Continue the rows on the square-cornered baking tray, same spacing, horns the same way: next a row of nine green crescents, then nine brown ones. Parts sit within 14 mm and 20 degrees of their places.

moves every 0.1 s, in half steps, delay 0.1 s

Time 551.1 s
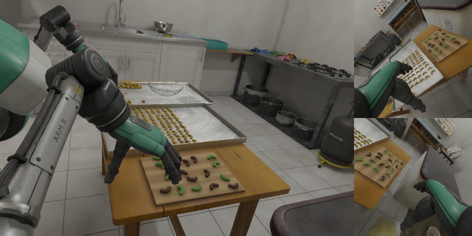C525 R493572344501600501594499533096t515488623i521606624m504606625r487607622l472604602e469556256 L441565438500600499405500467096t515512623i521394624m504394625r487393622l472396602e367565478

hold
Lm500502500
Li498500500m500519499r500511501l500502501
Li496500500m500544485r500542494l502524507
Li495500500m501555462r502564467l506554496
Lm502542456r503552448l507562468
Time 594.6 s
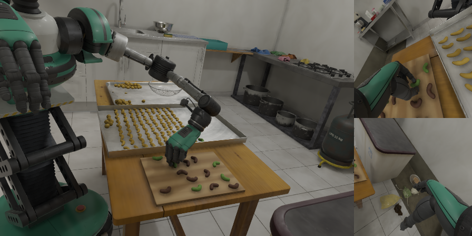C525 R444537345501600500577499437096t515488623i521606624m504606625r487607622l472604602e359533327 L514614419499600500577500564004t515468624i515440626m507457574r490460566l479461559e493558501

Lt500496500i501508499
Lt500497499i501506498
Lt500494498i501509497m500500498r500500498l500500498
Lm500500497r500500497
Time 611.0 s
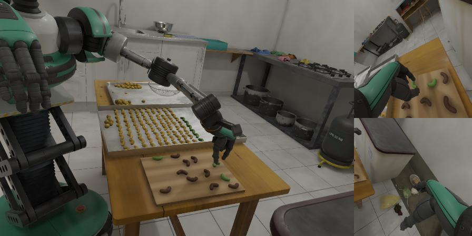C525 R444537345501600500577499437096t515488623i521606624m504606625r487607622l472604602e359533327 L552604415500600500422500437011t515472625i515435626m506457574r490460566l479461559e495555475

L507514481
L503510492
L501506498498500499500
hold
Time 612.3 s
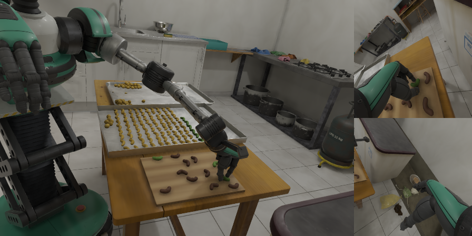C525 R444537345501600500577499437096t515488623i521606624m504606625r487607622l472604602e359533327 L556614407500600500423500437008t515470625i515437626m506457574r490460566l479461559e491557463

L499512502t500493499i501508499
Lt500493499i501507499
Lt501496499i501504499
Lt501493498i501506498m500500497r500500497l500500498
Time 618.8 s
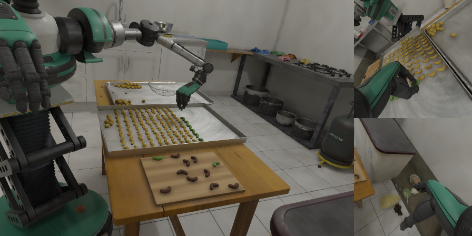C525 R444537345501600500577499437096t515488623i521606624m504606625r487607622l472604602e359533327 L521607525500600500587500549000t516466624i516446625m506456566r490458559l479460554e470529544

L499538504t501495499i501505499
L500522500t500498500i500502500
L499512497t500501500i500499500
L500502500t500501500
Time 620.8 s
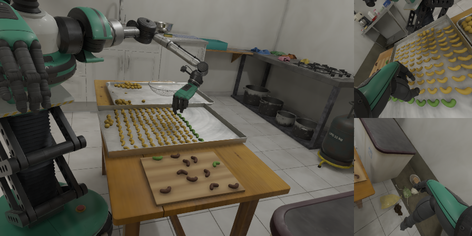C525 R444537345501600500577499437096t515488623i521606624m504606625r487607622l472604602e359533327 L517604502500600501567499574011t515472625i515435625m507456573r490459565l479461559e466527546

L480500395499458497500m500500501
L480500395498458499500
L480500393496460499500
L481500392497460497500
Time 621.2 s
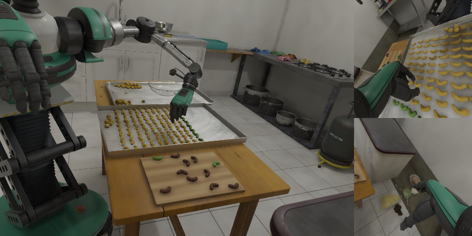C525 R444537345501600500577499437096t515488623i521606624m504606625r487607622l472604602e359533327 L513604481500600501544499590011t515472625i515435625m507456574r490460566l478461560e466526547

L480500393499458497500
L480500393498458499500
L480500393496458499500
L480500393497458497500
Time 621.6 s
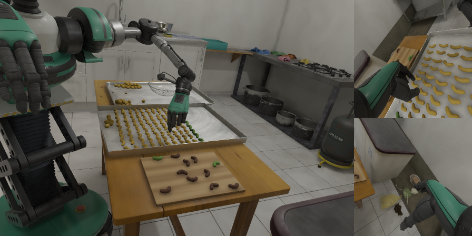C525 R444537345501600500577499437096t515488623i521606624m504606625r487607622l472604602e359533327 L509604460499600501516499599011t515472625i515435625m507456574r490460566l478461560e469528544

L480500393499458497500
L482500394499460497500
L483500403496464499500
L485502416496470499500
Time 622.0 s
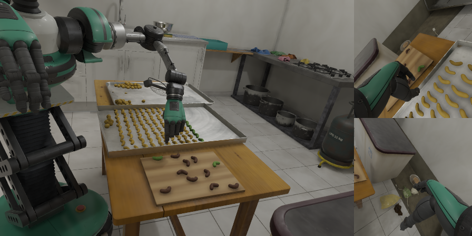C525 R444537345501600500577499437096t515488623i521606624m504606625r487607622l472604602e359533327 L505604439499600501488499599011t515472625i515435625m507456574r490460566l478461560e477534538

L488506438499478497500
L491510459
L495510477
L499508491
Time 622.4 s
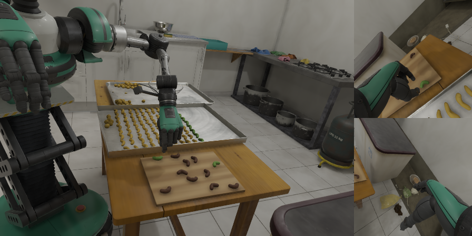C525 R444537345501600500577499437096t515488623i521606624m504606625r487607622l472604602e359533327 L503605426500600501473499596011t515472625i515435625m507456574r490460566l478461560e483541530

hold
hold
hold
L488518498
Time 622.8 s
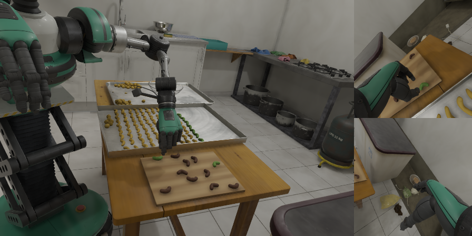C525 R444537345501600500577499437096t515488623i521606624m504606625r487607622l472604602e359533327 L503607424500600500473500596011t515472625i515435625m507456574r490460566l478461560e484541529

L479534495
L480538495
L492530497t500497500i500503500
L500522500t500495500i500505500
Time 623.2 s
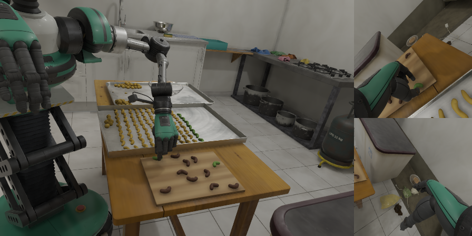C525 R444537345501600500577499437096t515488623i521606624m504606625r487607622l472604602e359533327 L500612423500600501473500596011t515472625i515435625m507456574r490460566l478461560e484543528

L500516500t500495500i500505500
L499508502t499495500i500505500
L499510504t500495500i501505500
Lt500495500i501506500
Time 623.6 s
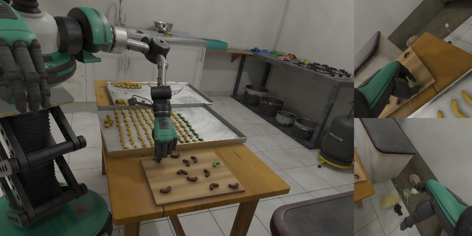C525 R444537345501600500577499437096t515488623i521606624m504606625r487607622l472604602e359533327 L500614423501600500473501596003t515466625i515439626m507456574r490460566l478461560e484545527

Lt500495500i501507500
Lt500497499i501505499
Lt500494498i501508497m500500497r500500498l501499498
L501510504r500500497
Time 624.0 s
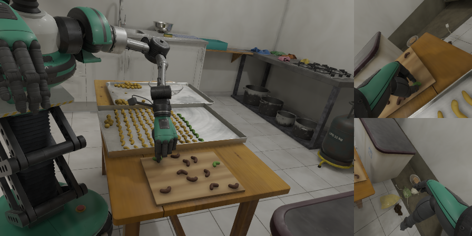C525 R444537345501600500577499437096t515488623i521606624m504606625r487607622l472604602e359533327 L500614423501600499473501596000t515464625i516441627m507456574r490460566l478461560e484544528

L501506504t501492498i502511497m500500497l501500497
L500494506m500500497r500500497l501500497
L498482506m500500497r500500497
L499472502m500500497l500499498
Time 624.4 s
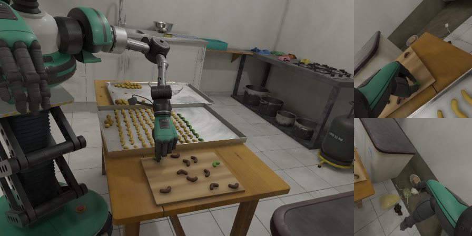C525 R444537345501600500577499437096t515488623i521606624m504606625r487607622l472604602e359533327 L500614424500600500473500596000t515463625i516443626m507456570r490460562l479461556e484544528

L500472500
L500482500i501508498m500500498r500499498l500499498
L500494500
hold
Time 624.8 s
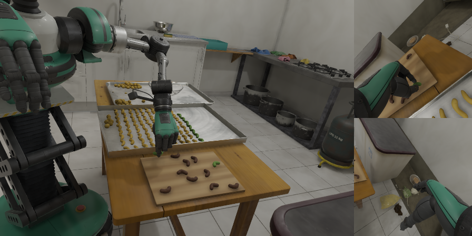C525 R444537345501600500577499437096t515488623i521606624m504606625r487607622l472604602e359533327 L500609424500600500473500596000t515463625i516443626m507456567r490459559l479460554e484543529

hold
hold
L502482513500494500500
L505468529500488500500
L510468556500476500500
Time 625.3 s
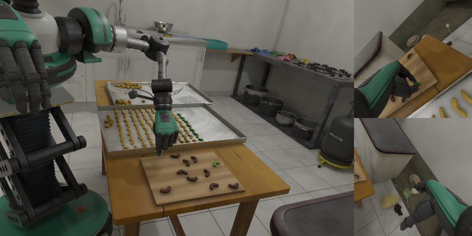C525 R444537345501600500577499437096t515488623i521606624m504606625r487607622l472604602e359533327 L500607425500600501470500595000t515463625i516443627m507456567r490459559l479460553e484542529

L514482579500466500500
L515492595500460500500
L514498598500460500500e438442557
L514498598500458500500e433450551
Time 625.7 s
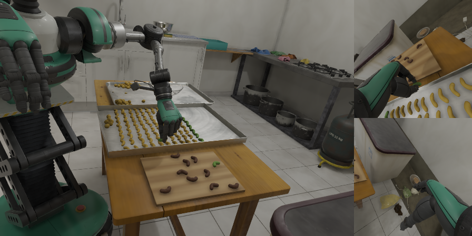C525 R444537345501600500577499437096t515488623i521606624m504606625r487607622l472604602e359533327 L503604441500600500449500586000t515463625i516443627m507456567r490459559l479460553e475532540

L517498597500458500500
L517500597502458501500
L514500598502460501500
L514500598500460500500
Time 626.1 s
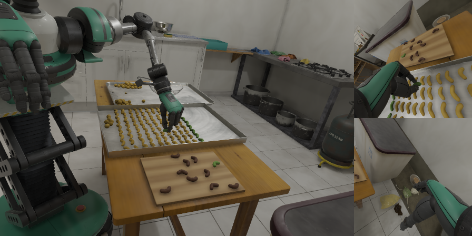C525 R444537345501600500577499437096t515488623i521606624m504606625r487607622l472604602e359533327 L506604458500600500428500570000t515463625i516443627m507456567r490459559l479460553e462522549

L517500597500460500500
L517500597502458501500
L517498597502458501500e440482515
L515498596502460501500
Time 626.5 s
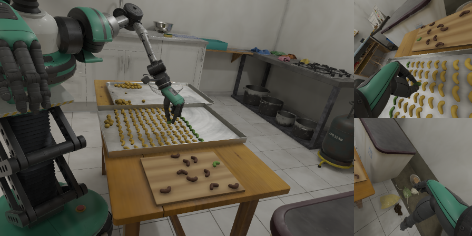C525 R444537345501600500577499437096t515488623i521606624m504606625r487607622l472604602e359533327 L509604481500600500410500543000t515463625i516443627m507456567r490459559l479460553e449514553

L515500596500460500500
L516500599501458498500
L516498599503458499500
L517498597502460501500
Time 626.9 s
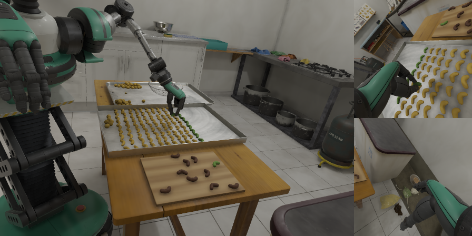C525 R444537345501600500577499437096t515488623i521606624m504606625r487607622l472604602e359533327 L512604498500600499402500519000t515463625i516443627m507456567r490459559l479460553e437511555

L517500597502460501500
L517500597500458500500
L515500596501458498500e475506504
L514504594503460499500e483510505
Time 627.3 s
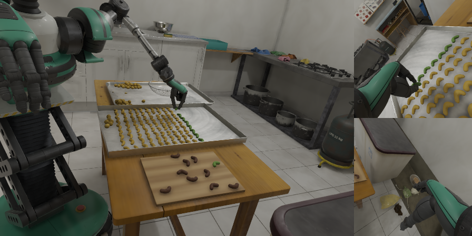C525 R444537345501600500577499437096t515488623i521606624m504606625r487607622l472604602e359533327 L515604520500600499401500487000t515463625i516443627m507456567r490459559l479460553e431510555

L514514588502464501500e494514504
L510534563502478501500
L506550536
L502550513
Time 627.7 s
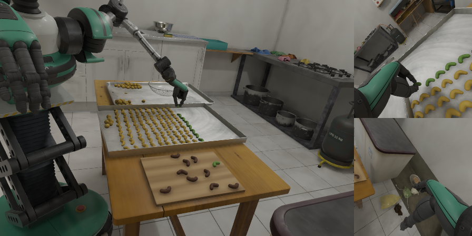C525 R444537345501600500577499437096t515488623i521606624m504606625r487607622l472604602e359534327 L517609535500600500406500467000t515463625i516443627m507456567r490459559l479460553e430512556

L501538504500500500500t501494498i500506498
L500522500t500498499i500502499
L501510498t500501500i500499500
Lt500501500i500499500
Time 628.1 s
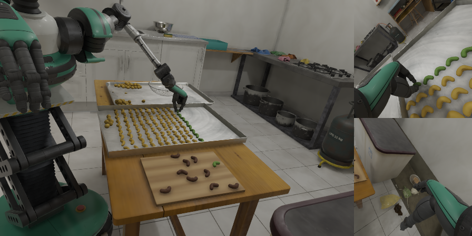C525 R444537345501600500577499437096t515488623i521606624m504606625r487607622l472604602e359533327 L518616536500600500406500466000t515464625i516443626m507456567r490459559l479460553e433517557

L502500501t500502500i500498500
Lt500502500i500498500
Lt500506500i500494500m500500501r500500501l500500501
Li499494499m500501503r500500502l500501502
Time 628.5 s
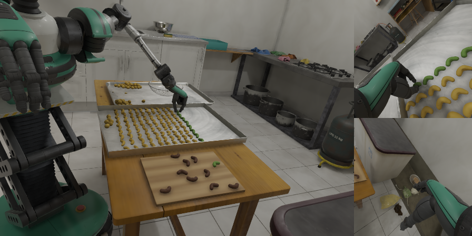C525 R444537345501600500577499437096t515488623i521606624m504606625r487607622l472604602e359533327 L518616536500600500406500466003t515466625i516441626m507456567r490459559l479460553e433517557

Lt500503499i499496499m500501505l501502503
Lm500500505r500500502l501502503
Lm500500502r500500502
L500486500t500502500i500499500m499500502r500500502l500500502
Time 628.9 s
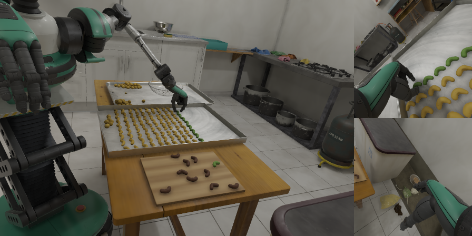C525 R444537345501600500577499437096t515488623i521606624m504606625r487607622l472604602e359534327 L518616536500600500406500467008t515470624i515436626m507457572r490459561l479462557e433517557

L500464500m499500502r500500502
L505446480500506500500r500500502
L516440448500516500500r500500502l500500501
L527454418500526500500r500500502
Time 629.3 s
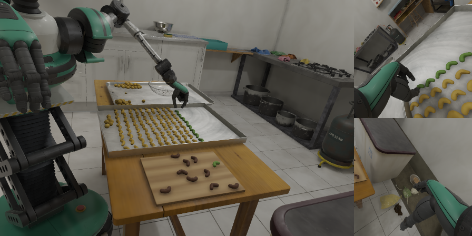C525 R444537345501600500577499437096t515488623i521606624m504606625r487607622l472604602e359533327 L518610535500600500405500468010t515471624i515435626m506457574r490459564l479461558e431513556

L532478397500532500500l500499501
L535496389500536500500e556522497
L535500387498536499500e563530495
L535500387498536499500
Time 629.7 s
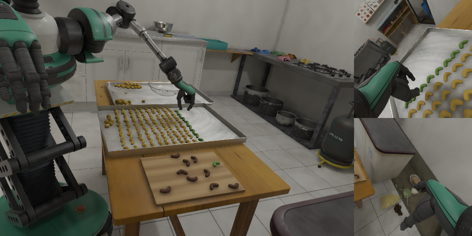C525 R444537345501600500577499437096t515488623i521606624m504606625r487607622l472604602e359534327 L525604514500600501400500491011t515472624i515435626m506457574r490459565l478461559e439513555

L535500387498536499500
L534502387500536500500
L535500387500534500500
L535500387500534500500
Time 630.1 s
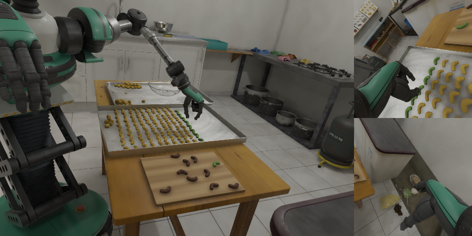C525 R444537345501600500577499437096t515488623i521606624m504606625r487607622l472604602e359533327 L533604491500600501401500517011t515472624i515435626m506457574r490459565l478461559e454519552

L535500389500536500500
L533500389498536499500
L533500389498536499500
L535500387498534499500
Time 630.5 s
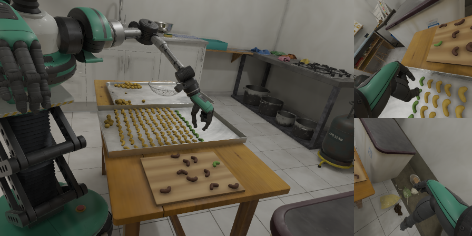C525 R444537345501600500577499437096t515488623i521606624m504606625r487607622l472604602e359533327 L540604468500600501409499541011t515472624i515435626m506457574r490459566l478461559e469528544

L535500387500534500500
L535500389500534500500
L533498393498530499500
L530500402499520497500e546532429
